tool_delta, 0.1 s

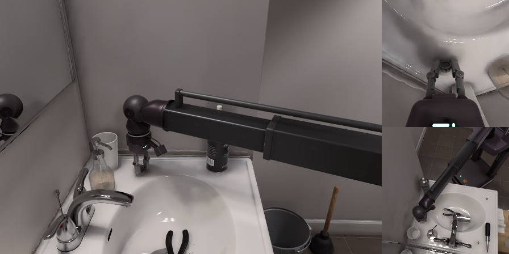R -147 547 784, 0 100 0, -65 0 -76, 22. Camera 1423, 0 46 89, 100 0 0

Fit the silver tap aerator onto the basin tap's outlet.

R503502500505496501478
